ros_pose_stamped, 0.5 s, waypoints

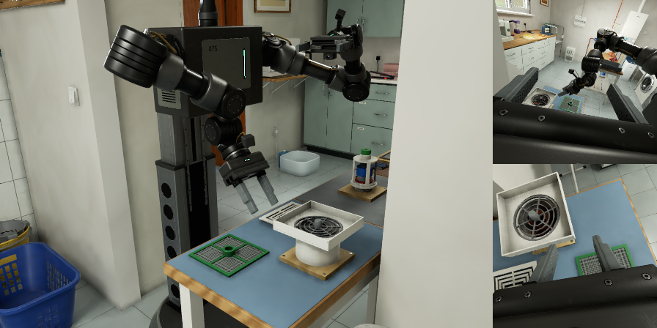R 528 -291 992, 65 -5 -76, -8 -100 0, 56. L 429 74 1324, 21 -97 -7, -98 -21 -2, 110. Base. Camera 1105 -961 1389, -65 69 -32, 73 68 -2
right_pose: {position: {x: 0.5278, y: -0.2909, z: 0.9920}, orientation: {x: 0.937, y: -0.039, z: 0.348, w: 0.013}}
right_gripper: {position: 0.0558}
left_pose: {position: {x: 0.4292, y: 0.0745, z: 1.3236}, orientation: {x: 0.567, y: -0.463, z: 0.535, w: 0.423}}
left_gripper: {position: 0.1100}
base: {forward: 0.0000, left: 0.0000, turn_left: 0.000}

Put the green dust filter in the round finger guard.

right_pose: {position: {x: 0.4597, y: -0.3371, z: 0.9207}, orientation: {x: 0.943, y: -0.049, z: 0.330, w: 0.017}}
left_pose: {position: {x: 0.4289, y: 0.0748, z: 1.3236}, orientation: {x: 0.567, y: -0.462, z: 0.535, w: 0.423}}
base: {forward: 0.0001, left: 0.0000, turn_left: 0.000}
